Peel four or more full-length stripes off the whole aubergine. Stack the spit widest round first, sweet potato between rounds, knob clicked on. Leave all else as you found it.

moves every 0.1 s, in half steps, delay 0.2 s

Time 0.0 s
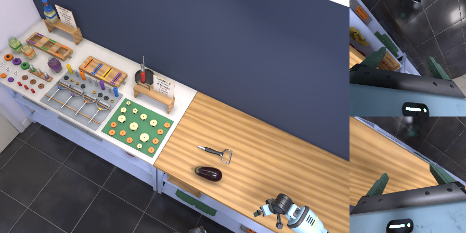C561 R640862309500600500403500475110e695817256 L544866274500600500403500475110e478833240

hold
R500496500 L500496500e501506507
R501482498e500482496 L501484498e502516520
R501468498e497466492 L501468498e506516527
R501456498e495456491 L501456498502500501500e509504524
R501448498502500501500e495454491 L500448500e514494519
R500450500e494456493 L500450500e513486514
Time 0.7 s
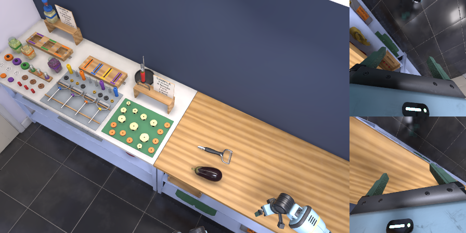C561 R640855309500600500403500475110e694810254 L544859274500600501403500475110e480835244

R500458500e495458496 L500460500e508480506
R499462502e494460498 L500464500e504470500
R499462502e496460498 L500462500e504464495
R500460500e496460498 L500460500e502460494
R500460500e497460497 L499460502e502460494
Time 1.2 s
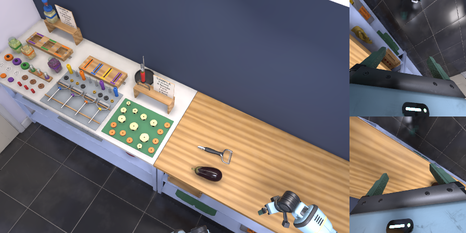C561 R640842309499600501403500474110e693799253 L544845274500600501403500475110e482828245

R500462500e496460498 L499462502e502460494
R500464500e496460498 L500464500e502460494
R499472502498500499500e496462500 L500470500e500466496
R499484502e497472503 L499484502498500499500e499478497
hold
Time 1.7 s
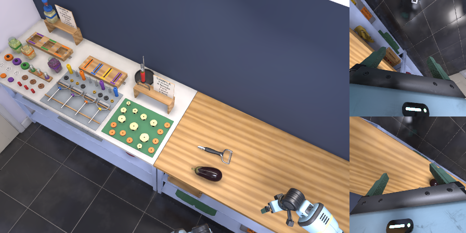C561 R640832309500600500403500475110e692788252 L544836274500600501403500475110e482818244

L499502502
R502500501
hold
hold
hold
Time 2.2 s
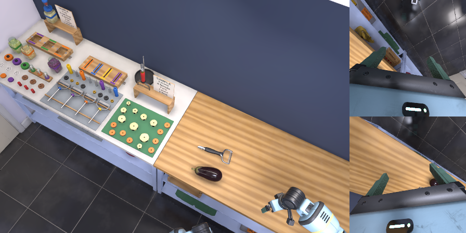C561 R640832309500600500403500475110e692786253 L544836274500600500403500475110e482817244

B501502499
B502504497
B503506495
B505508494
B506510493
B507511492
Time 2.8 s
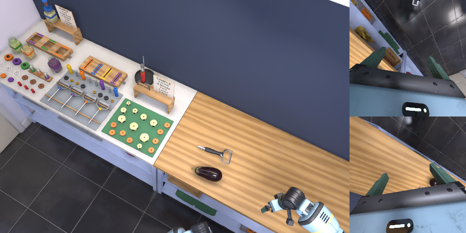C561 R639832309500600500403500476110e690786252 L543836275500600500403500476110e480817246

B508513490
B509515488
B511517487
B512520485
B513521484
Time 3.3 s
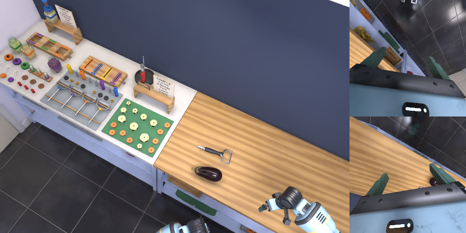C561 R636832310500600500402500480110e685786251 L538836280500600500402500480110e475817253

B513522483
B514524482
B516526480
B517527479
B518529479
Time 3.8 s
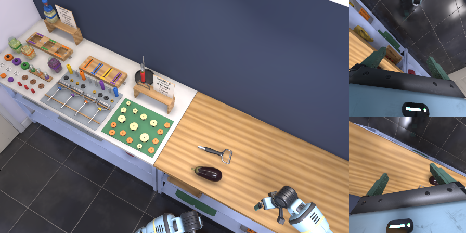C561 R630832311500600500401500486110e675786248 L531836288500600500401500486110e466817265

B518530478
B519531476
B520532475
B521533475
B521534474
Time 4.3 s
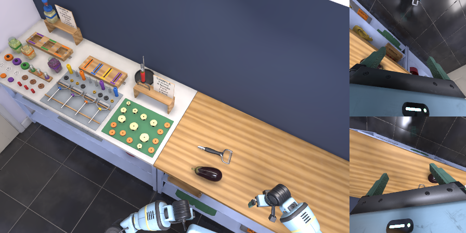C561 R623832313500600500400500495110e662786247 L522836299500600500400500495110e455817282

B522536473
B523536472
B523537471
B523538471
B524538471
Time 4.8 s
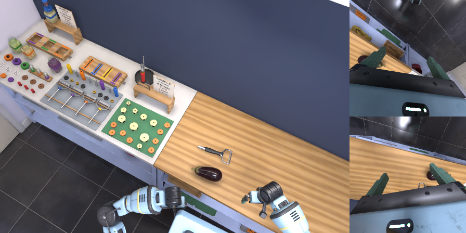C561 R615832316500600500400500506110e647786247 L513836313500600500400500506110e445817303

B524538471
B524539471
B525540470
B525540469
B525539470
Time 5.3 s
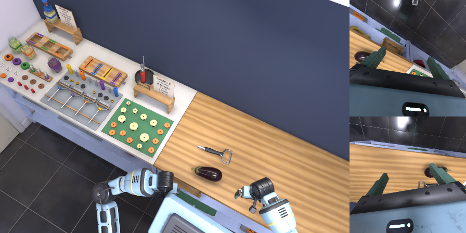C561 R607832321500600500401500517110e631786248 L505836329500600500401500517110e436817327

B525539470
B525540470
B524540470
R497500501 B524539470
B524538470
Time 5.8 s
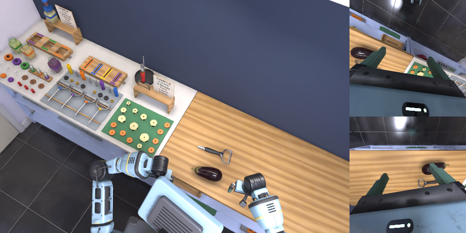C561 R599832327500600500404500528110e614786251 L499836347500600500404500528110e430817353

B524538471
B523537472
B523536472
B522535473
B521535474
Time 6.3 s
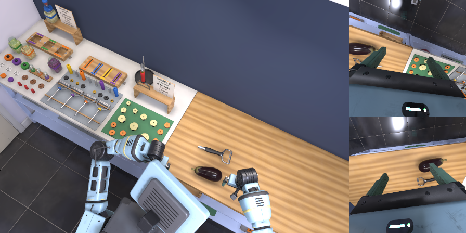C561 R592832333500600500408500539110e599786256 L495836364500600500408500539110e427817377

B521534474
B520533475
B519532476
B519530477
B518529478
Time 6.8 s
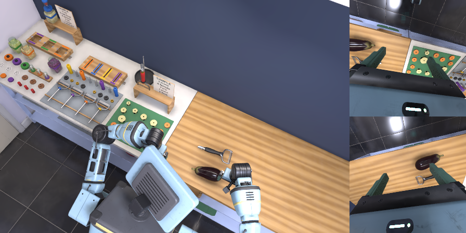C561 R586832340500600500413500548110e586786262 L493836381500600500413500548110e427817399

B517527479
B516526480
B515525481
B514524482
B513521484
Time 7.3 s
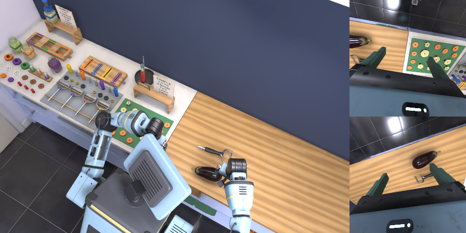C561 R582832345500600500417500555110e576786268 L493836393500600500417500555110e428817417

B512519485
B511518487
B510516488
B509514489
B507512491
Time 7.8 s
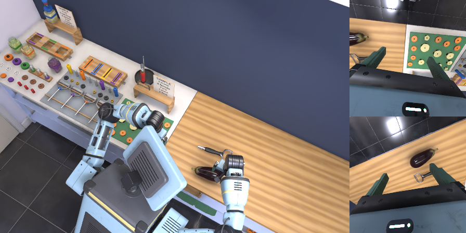C561 R580832348500600500419500559110e569786272 L493836401500600500419500559110e430817430

B506511492
B505509494
B504506495
B502504497
B501502498
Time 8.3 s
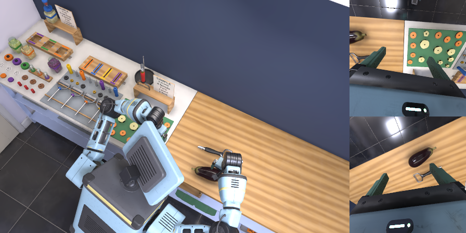C561 R579832351500600500421500561110e566786275 L493836405500600500421500561110e431817436

hold
hold
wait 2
R503498499
R507498494503500499500
R514496488504502500500
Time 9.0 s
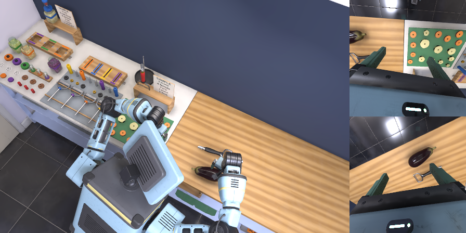C561 R579832350500600500421500562110e566786275 L493836406500600500421500562110e432817436

R518494484505502498500e496500479
R522492479505504498500e493498475
R526490476508504497500e496502470
R532490472510504498500e496508463
R534490467510504498500e496510459
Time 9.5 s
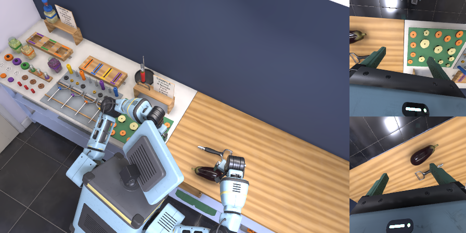C561 R583831346501600505423498563110e565787268 L493836406500600500421500562110e432817436

R537490464512504497500e496512455
R539492460514504497500e496516448
R541496455514502497500e497520446
R542498453515502496500e497526446
R542502453517502496500e497530446
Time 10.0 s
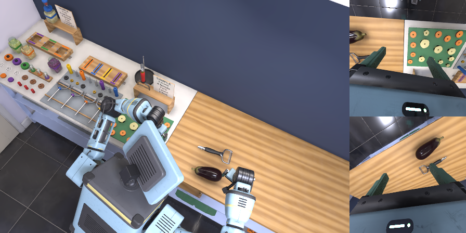C561 R593828336504599517425492566110e564791255 L493836406500600500421500562110e432817436

R542506453517502496500e497536446
R539510456517500496500e499540447
R537516459518498499500e502546451
R536522463518498499500e503550453
R533528469519496497500e505554459
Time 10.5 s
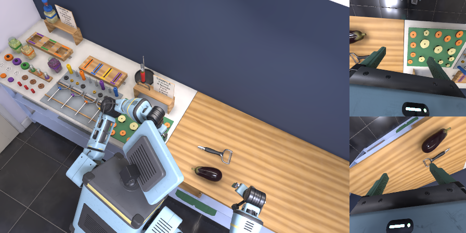C561 R604829323508594533425484564110e563802240 L493836406500600500421500562110e432817436

R529530478519492497500e507558464
R525534487519490497500e510560472
R522538494516488494500
R516540503514484493500
R510540511511480490500e514556493
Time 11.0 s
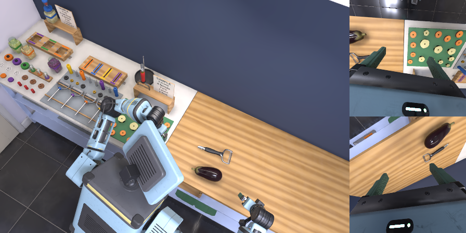C561 R613838317507586550420475555110e565818231 L493836406500600500421500562110e432817437

R505540519509478489500e516554498
R500538526508476486500e516550503
R496534533507474483500e517546507
R491530540507472483500e519542512
R488526547508472482500e521538518
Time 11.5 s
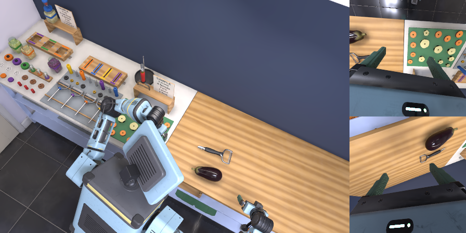C561 R615848321505580559408480535110e570832231 L493836406500600500421500562110e432817436

R485522550506472481500e521532522
R481518553504470480500e522526525
R479510554505470478500e521520527
R476506555505472478500
R474504554505472478500
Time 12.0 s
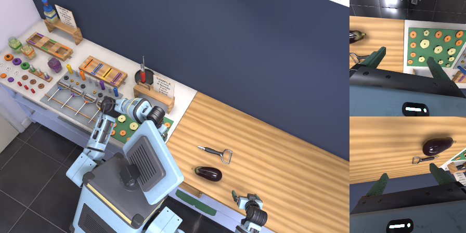C561 R610854336502576565400499504110e575841237 L493836406500600500421500562110e432817436

R474500554503472477500e519508532 Le501500498
R474498550503474477500e518500529
R474494550504474476500e516496529 Le501498498
R474498545503476477500e516500529
R476490540502478479500e515496526
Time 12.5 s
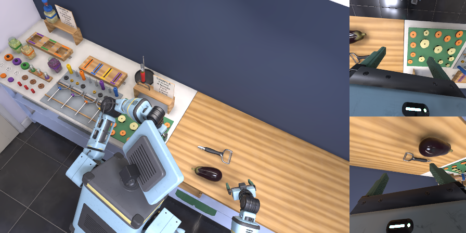C561 R604855349501573568403518482110e581843245 L494836405500600500421500562110e432817437

R476492535502480481500e511490524 Le498498499
R478492532502482481500e510490522
R480492526501484483500e509494519
R483492523500486485500e505490518 Le500500500
R485494520499488487500e505492513
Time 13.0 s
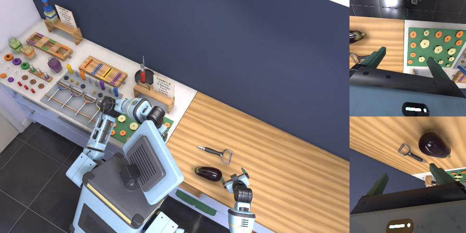C561 R598853359502572569414537464110e584841252 L493836406500600500421500562110e431816436

R487494516500490489500e502492512
R491496511501492492500e502494510
R494496508501494494500e500494504
R496498505500496496500
hold
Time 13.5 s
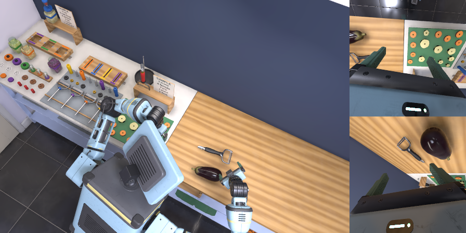C561 R595851364503572569423545456110e585839255 L493836406500600500421500562110e432817436

hold
hold
R498506510494498499460 L509506495500494496460
R493514525485496495460 L517514490501486492460e494490498
R488526547472490490460 L532526481503474484460e486480496
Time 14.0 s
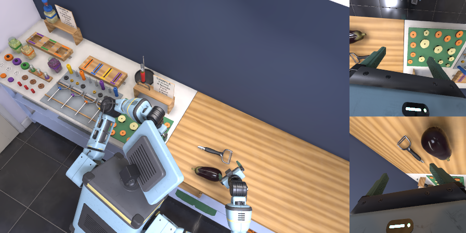C561 R594851365503573568424546454109e585838256 L494836405502600500420501560106e432817436

R485534565460486487460 L547536472502462475460e485474494
R479542578450482480464 L560546463499454467460e495486496
R481544585444480474500 L568552458496448463465
R481542590442480468500 L574554456491446459500
R482544588445480465500 L574554456488446458500
